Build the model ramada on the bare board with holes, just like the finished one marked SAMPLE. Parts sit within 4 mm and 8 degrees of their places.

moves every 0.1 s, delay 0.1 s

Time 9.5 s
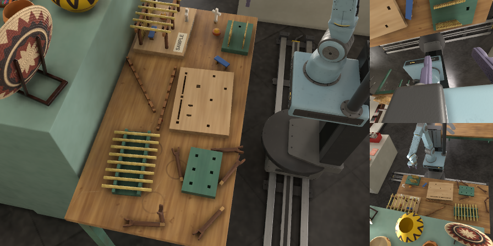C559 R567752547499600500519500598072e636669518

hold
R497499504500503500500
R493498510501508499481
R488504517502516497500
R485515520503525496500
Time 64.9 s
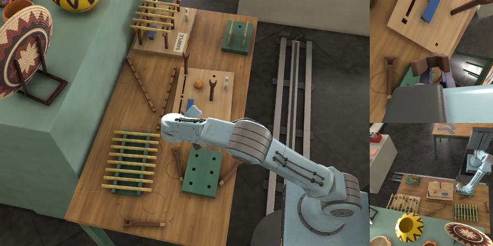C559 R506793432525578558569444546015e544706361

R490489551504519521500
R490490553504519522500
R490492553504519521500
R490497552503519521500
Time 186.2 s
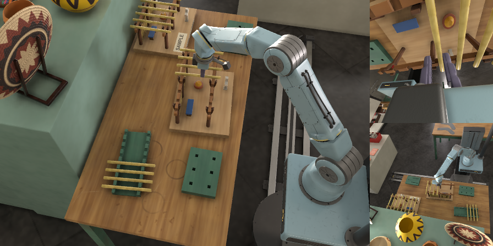C559 R518781477498600500514501599021e576700429

R471494461500499499500
R470502460
R469505459
R470507458500499500500
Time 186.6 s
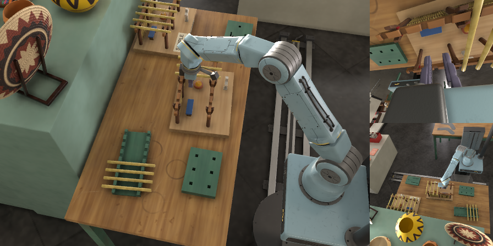C559 R506778460499600500513500599021e570697420

R470507459
R470507459
R470507460500499500500
R469508458
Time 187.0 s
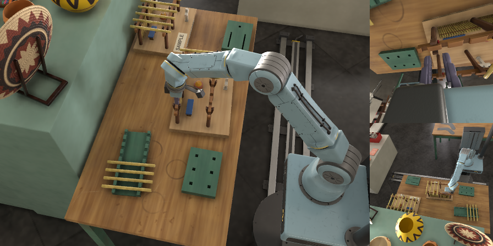C559 R493781442499600500512500599021e563700412

R470508458
R470508459
R470509460500499500500
R470511459
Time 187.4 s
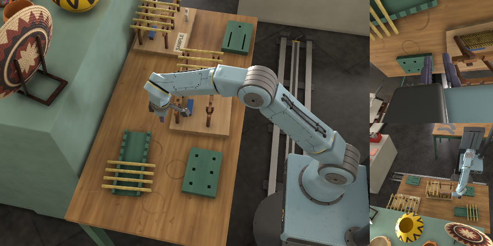C559 R479785424499600500511500599021e554704403

R471514460500499500500
R471518462
R473522463
R475529466500499500500
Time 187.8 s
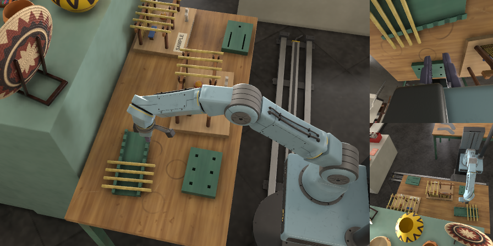C559 R466792407500600500510500600021e544714395

R479534472
R486538482
R493538490
R497532496
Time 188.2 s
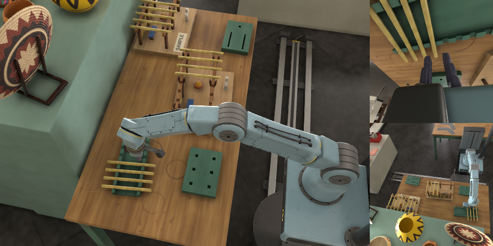C559 R459807396500600500509500600021e536727388

R499523499
R500512500
hold
hold
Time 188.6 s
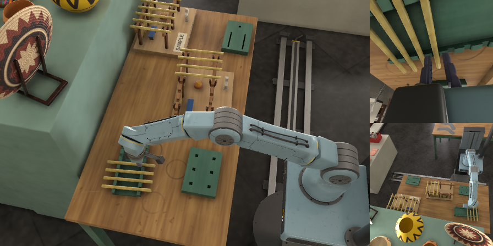C559 R458816395500600500509500600021e533733388

hold
R494509501
R489518501
R492520502
R498514503
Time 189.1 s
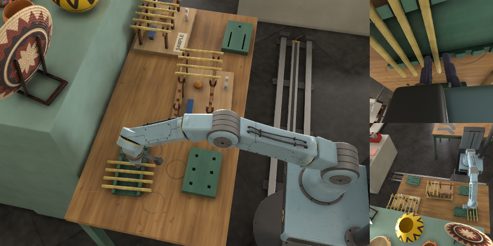C559 R456819396500600499509501600021e531739388

R500507502
hold
hold
R500500500500500500479
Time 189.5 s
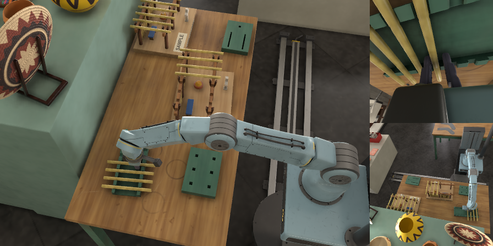C559 R455823396500600500509501600021e531742388

hold
hold
hold
hold
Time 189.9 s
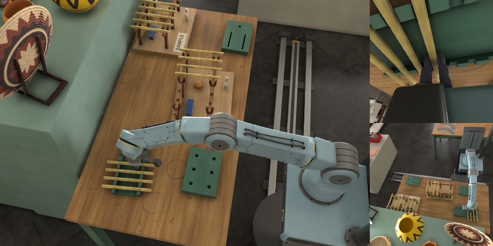C559 R455823396500600500509501600011e531742388

hold
hold
hold
R500488500
R501475501
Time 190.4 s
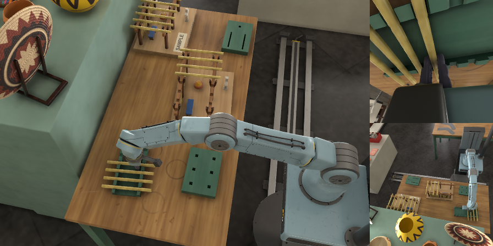C559 R455823396500600499509501600011e531742388

R506463507
R512458515
R519458523
R524464527
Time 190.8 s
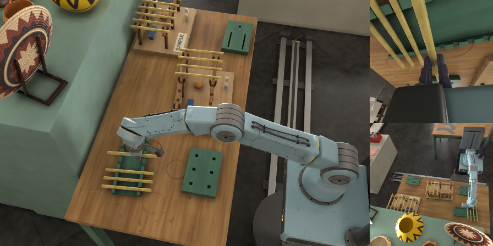C559 R459806401499600500509500600011e534731390

R528470531
R529473533500501500500
R530475535e525470522
R531477536e525474521
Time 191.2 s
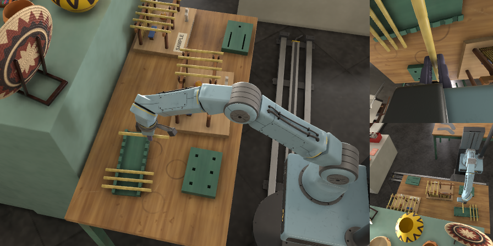C559 R471793415499600500510500599011e544715397

R531479536e524477518
R532479536500501499500
R531479536
R531479536
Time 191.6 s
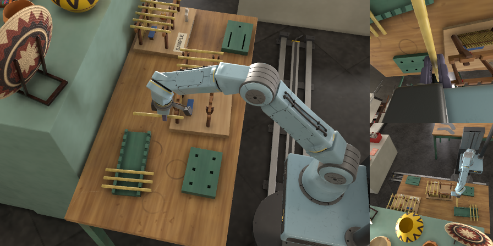C559 R485784430499600500511500599011e555704405

R532478536
R531479536500501500500
R531481536
R532483537
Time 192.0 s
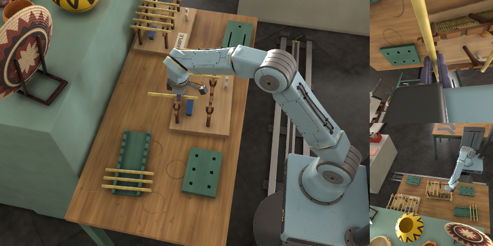C559 R498775446499600500512500599011e566696411

R533486539
R533492538500501500500
R532504537
R529516533
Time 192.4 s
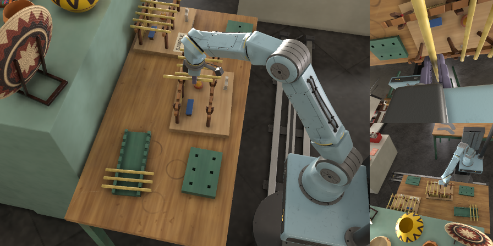C559 R513770463499600500512500599011e575693417

R518528521
R509532510
R502527502
R501520500
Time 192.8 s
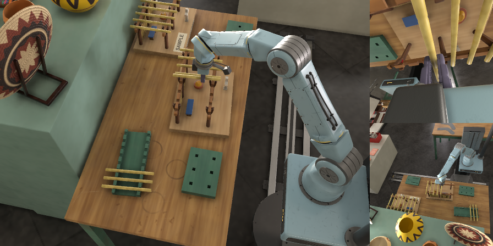C559 R520782471499600500512500599011e577695424

R500510500
hold
hold
R500503499
R500507499500501500500
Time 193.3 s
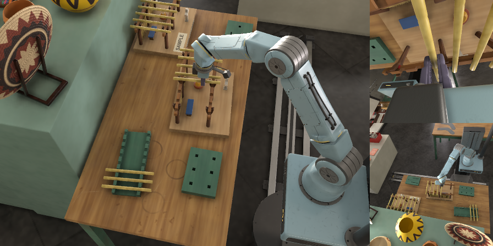C559 R520786471499600500513500599011e575697425

R500509499
R500509500
R500508500
R500507500
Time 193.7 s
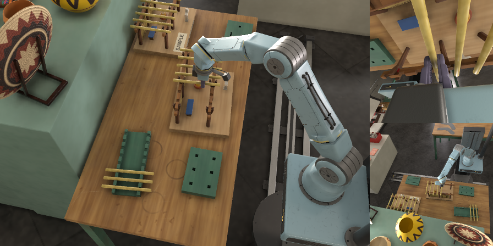C559 R520789470499600500513500599011e575698425

hold
hold
hold
R499500500500500500510
hold
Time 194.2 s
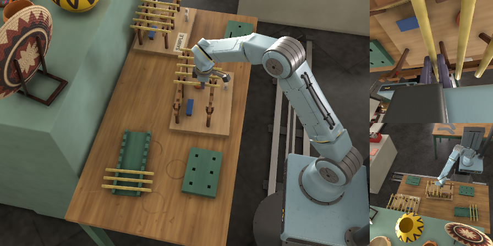C559 R520791470499600500513500599011e574699426

R500500500
hold
hold
hold
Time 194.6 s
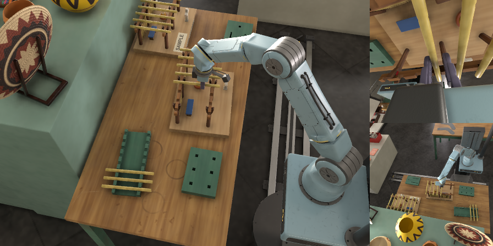C559 R520791470499600500513500599021e574699426

R500500499
R500498498
R499487498
R498476497
R490471486
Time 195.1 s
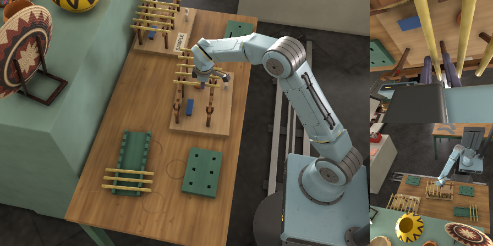C559 R519789470499600500513500599021e575698425

R480475472
R471485462499499500500
R469497459
R467505458500499500500
